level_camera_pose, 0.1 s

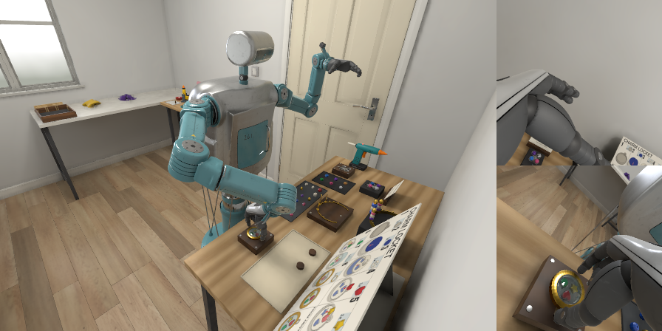R 27 588 590, 0 100 1, -59 -1 81, 41, tips 15 8 125, 15 86 126, 6 43 74. L 419 139 1077, -26 24 -94, -96 2 27, 96, tips 15 12 123, 21 -106 124, 4 -106 125. Base. Camera 636, 0 49 87, 100 0 0
R507647397500600501441499581041t500500500i500500500m500500500 L605535519474524406404502527096t500500500i500500500m500500500 B500500500

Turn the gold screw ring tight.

R506648397500600500441500580041t499500500
